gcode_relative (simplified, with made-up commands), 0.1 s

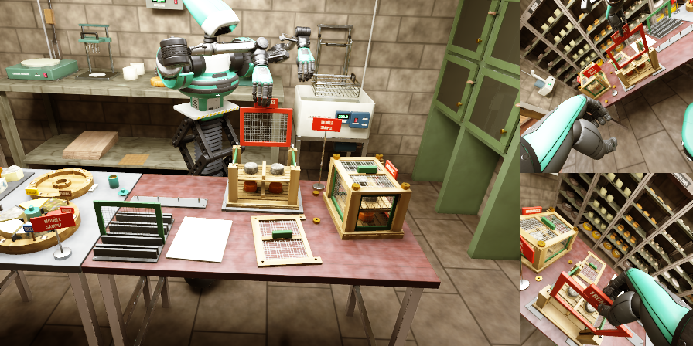R 483 -83 368, 4 -2 -100, 81 -58 4, 3, tips 15 35 124, 21 54 126, 4 53 125, -12 50 122, -27 50 109. L 323 307 384, 0 0 -100, -79 61 0, 32, tips 15 -24 124, 21 -70 125, 4 -70 125, -13 -71 122, -28 -73 109. Base. Camera 1419 -1028 766, -63 62 -47, 69 72 3

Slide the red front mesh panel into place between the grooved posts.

T1 G91 G1 X-0.3 Y-0.3 Z-2.9 A0.0 B0.0 C0.0 S0.4
